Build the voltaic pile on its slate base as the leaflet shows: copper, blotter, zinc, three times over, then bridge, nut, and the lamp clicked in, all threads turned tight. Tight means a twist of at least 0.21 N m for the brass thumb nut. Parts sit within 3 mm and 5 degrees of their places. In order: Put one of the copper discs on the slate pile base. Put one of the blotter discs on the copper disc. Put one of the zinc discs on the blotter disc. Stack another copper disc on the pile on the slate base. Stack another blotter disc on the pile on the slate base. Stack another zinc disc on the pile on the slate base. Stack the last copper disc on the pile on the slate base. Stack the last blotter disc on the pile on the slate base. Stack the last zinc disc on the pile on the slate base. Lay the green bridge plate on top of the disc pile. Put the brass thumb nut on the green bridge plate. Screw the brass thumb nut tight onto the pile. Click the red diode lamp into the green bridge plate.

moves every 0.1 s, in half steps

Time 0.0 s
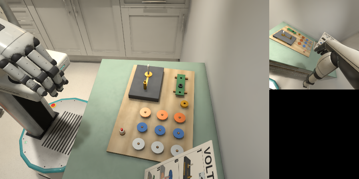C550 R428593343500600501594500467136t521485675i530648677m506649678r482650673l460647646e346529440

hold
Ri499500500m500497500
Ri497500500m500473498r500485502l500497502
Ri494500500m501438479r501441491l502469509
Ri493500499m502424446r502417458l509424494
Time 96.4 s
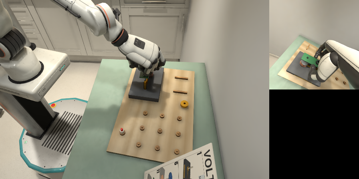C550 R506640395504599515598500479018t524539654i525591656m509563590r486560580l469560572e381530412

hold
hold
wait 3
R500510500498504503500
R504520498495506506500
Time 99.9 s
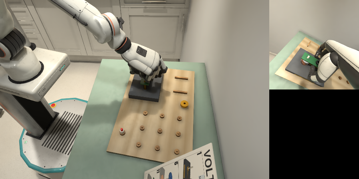C550 R507650395502599512597501477026t524534654i523599656m509563596r486559583l469558575e387532411

R497492500m500499508r500496506l501498507
R497486500m500499507r500498505l501499505
R497476500l500501504
R498466499r500500503l501500503
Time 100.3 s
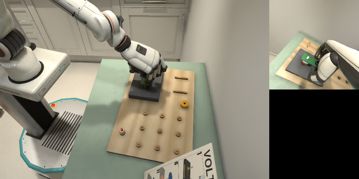C550 R507648395502599512597501477025t523534654i523599657m509562605r486556591l470555583e385531412

R498442499r500501502
R498424499r500501502
R496444499
hold
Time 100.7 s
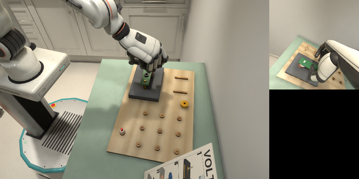C550 R507636395502599512597500477025t523534654i523599657m509562605r486557593l470555585e380529413

hold
hold
hold
hold
Rt500500502i500502503m500500502
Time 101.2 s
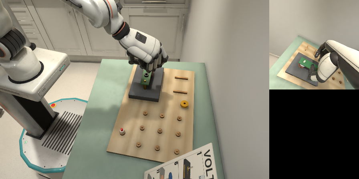C550 R507636395502599512597501477025t523534654i523599657m509562605r486557593l470555585e380530413

Rt501493511i500512513m499501516
Rt500475521i503530521m498516546
Rt500463519i509541515m499558565
Rt498461508i508529506m501575552
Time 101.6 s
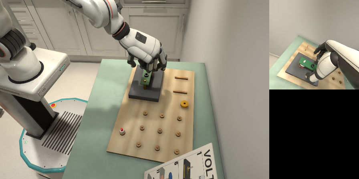C550 R507636395502599512597501477076t524509676i527632678m507581656r486557593l470555585e380530413

Rt498476500i507512501m502559522
Ri503505499m501534502
Rt499497499i502504499m501515499
hold
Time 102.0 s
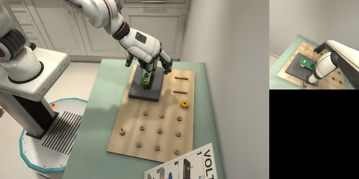C550 R507636395502599512597501477136t522485675i534645678m509648678r486557593l470555585e380530413

R500498497500502500500t500506501i500497499m500490500
R504496495500504500500t500512501i500490500
R507496493498506499500t500515501i500488500m500488500
R513494489498508499500t500512500i500489500m500489500
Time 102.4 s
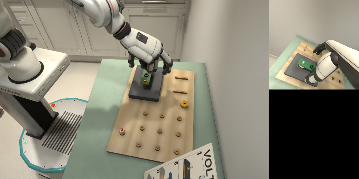C550 R508635393502599512597501474115t522499677i534634678m509635678r486557593l470555585e381530413

R516494485497510500500t500512500i500488500m500488500
R521494481497510500500t500513500i500488500m500488500
R525496479497510500500t500513500i500488500m500488500
R529496474496510499500t500511500i500488500m500488500
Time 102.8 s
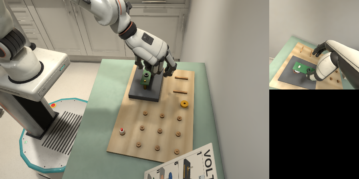C550 R514635389502599510594501467083t522514677i533618678m509619678r486557593l470555585e385531412

R531496471496510499500t500510500i500488500m500488500
R534496470496510499500t500510500i500488500m500488500
R534498470496510499500t500509500i500488500m500488500
R533500472497508500500t500509500i500489500m500488500
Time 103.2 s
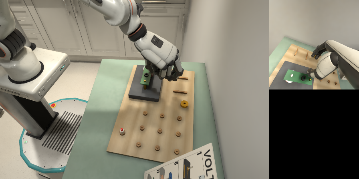C550 R521635383502600508592501460055t522526677i533603678m509603678r486557593l470555585e392534410

R532500469496510499500t500509500i500495500m500495500
R532502469496510499500t500499500i500499500
R533504472496510499500t500503499i500496499m500497499r500501499l500500498
R533508472496510499500t500501500i500498500m500498500r500500501l500500499
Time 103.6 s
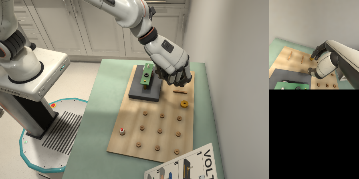C550 R529636376502600505588501453045t522531676i533597678m509598678r486557593l470555584e400538408

R533510472496510499500t500505500l500500501
R530512472497510500500t500504500l500500501
R530516472497510500500i500498500m500498500r499500499
R529518474496510499500i500499500m500499500r499500500
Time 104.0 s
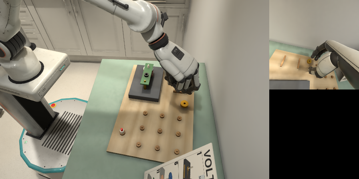C550 R537640370501600504584501446039t522536676i533596678m509596678r486557594l470555585e408543406

R526522477496508499500i500501500m500501500
R524526480496508499500i500501500m500501500
R520532482496510499500
R514532488496510499500
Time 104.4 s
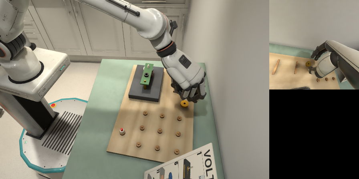C550 R542646366500600501581501441040t522536676i534597678m509597678r485557594l469555585e415549404

R509530491497508500500
R504526495497508500500
R501520498
R500512500
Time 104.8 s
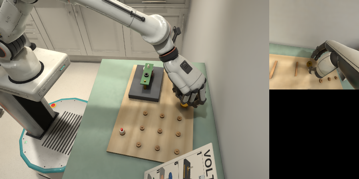C550 R543651365500600500578500437040t522536676i534597678m509597678r485557594l469555585e418552404

R498508499
hold
hold
hold
R498508499500504500500
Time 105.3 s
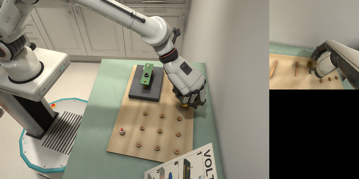C550 R543652365500600500578500437040t522536676i534597678m509597678r485557594l469555585e418553404

R500518497500506500500
R498524499
R498520499
R497520500
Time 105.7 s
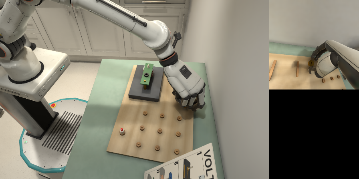C550 R543657365500600500576500435040t522536676i534597678m509597678r485557594l469555585e420555404

R497520500t499502500i500497500m500497500
R497514500t499507500i500491500m500491500
R498506499t500510500i500495500m500495500
Rt500504500i500494500m500495500
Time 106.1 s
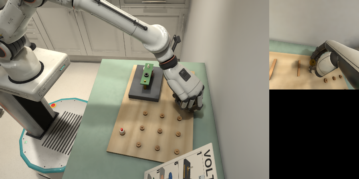C550 R543660365500600500576500435029t521541676i534591678m509591678r485557594l469555585e421556404

Rt500504500i500496500m500496500
Rt500501500i500499500m500499500
Rt501504499i500499499m500499499r500500499l501500499
Rt501507498i499498499m500498498r500500496l501501496
hold
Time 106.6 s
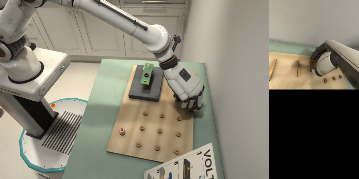C550 R543660365500600500576500435025t521543676i534589678m509589678r486557593l470556583e421556404

Rt501507498i500496499m500497499r500500496l501501496
Ri500496499r500500496l501501496
Rr500501496
Rr500501496l500501497
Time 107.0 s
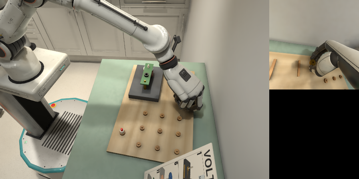C550 R543660365500600500576500435024t521543676i534588678m509589677r486557587l470557578e421556404

R497498500r500501496l500501497
R497492500
R498486499t500506499r500501496l500501497
R498480499
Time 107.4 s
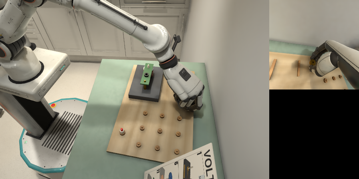C550 R543659365500600500576500435024t521543676i534588678m509589677r486558583l469558575e421555404

R497468500501502498500
R495452504r499502498l500501499
R485434514500504500500
R473424527500506500500
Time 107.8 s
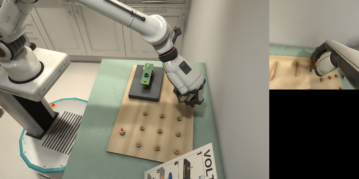C550 R542650366500600500575500434024t521543676i534588678m509589677r485560580l469560573e417551405

R461424543500506500500
R448434558499504502500
R439452567499504502500
R435464572500506503500
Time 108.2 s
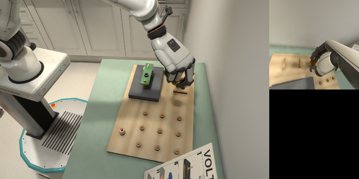C550 R532636378501600499572498431024t521543676i534588678m509589677r485560580l469560573e405541412

R434478573500506503500
R433488575500506503500
R430494575
R433498572502504504500
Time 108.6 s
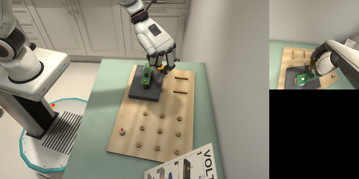C550 R518633393501600499569498428024t521543676i534588678m509589677r485560580l468560573e392534418

R441504564
R458506548
R473504530502500501500
hold
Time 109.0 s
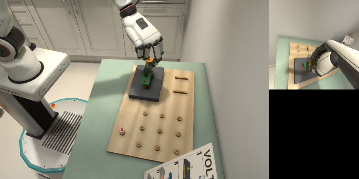C550 R508634404501600499568499427024t521543676i534588678m509589677r485560580l468560573e385531420

hold
hold
hold
R496498499
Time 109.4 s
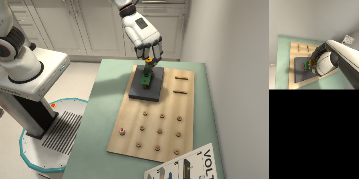C550 R508634404500600500568499427024t521543676i534588678m509589677r485560580l468560573e385531420

hold
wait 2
R497506500t501509498i499496499m500497499r500502499
R496516502m500496499
R496518502t501509498
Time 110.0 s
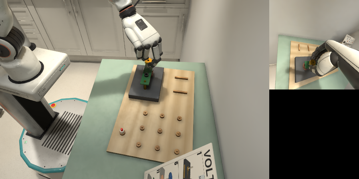C550 R508636404500600500568500427023t521544676i534588678m509589678r486561579l468560572e385531420

R498512499i499495499
R498510499
R497510498
R496510499
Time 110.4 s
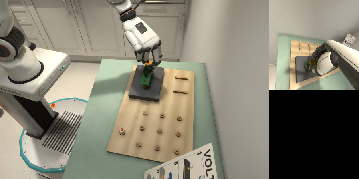C550 R508639404500600500568500427023t521544676i534588678m509589678r486561579l469560572e387531420

R497510500
R497506500
hold
hold
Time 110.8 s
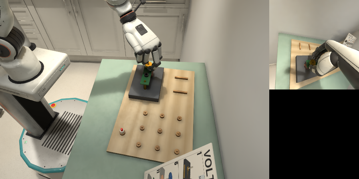C550 R508640404500600500568499427023t521544676i534589678m509589678r486561579l469560572e387532420

R497498500500538500500
R498498499502578501500
R498498499500594500500
R497498500500594500500
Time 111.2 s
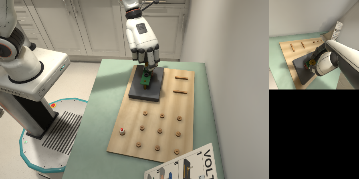C550 R508640404501600500529500404023t521544676i534588678m509589678r486561579l468560572e397536423

R497498500502594501500
R496498499502592501500
R496500499500592503500t501506499i499496499m500497499
R496500499500590503500t500502500i500499500m500499500
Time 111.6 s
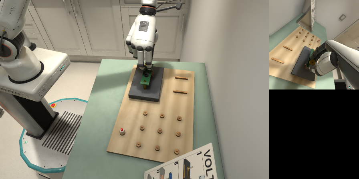C550 R508640404501600499460500408023t522543676i534588678m509588678r486561579l468560572e416549426

R496500499502586501500t499500500i500501500m500501500
R496498499502534501500t499499500i500502500m500502500
R498494499502458501500t500499499i500502500m500503500
R497488500502416501500t501499499i500502500m500503500
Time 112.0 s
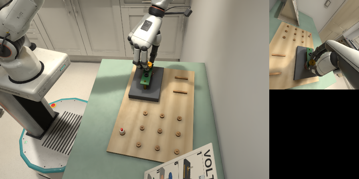C550 R508640404500600499442499419028t521542677i534591679m509590678r486561579l468560572e421554425

R497490500499406502500
R497496500499404502500
R497500500500406500500i500501500m500501500r500499502l500499502
R497500500500406497500t500500501i500496500m500498500r500496515l502496512
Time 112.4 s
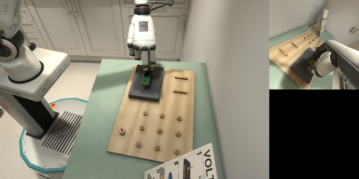C550 R508640404498600500507500400030t522541676i534592679m509592678r486561580l468560573e404540425

R496500499500404497500t500503501i500493500m500495500l502496512
R494500501500404497500i500493499
R494500501501454496500t500505500i499499499m500499500
R496498502501530496500t500502499i499495498m500499499
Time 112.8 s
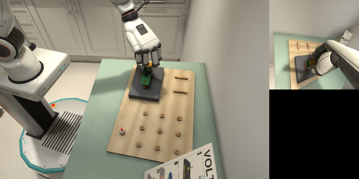C550 R508641404499600499560500420025t522543677i535590679m509589678r486557594l470556585e390533421

R499498502501578498500t500505498i499492498m500497498r500500498l500500498
R499498502501592498500t501508498i499490498m499494498r500500496l501500496
R497498500500596500500t501509498r500500496
R497498500500594500500r500500496l501501496
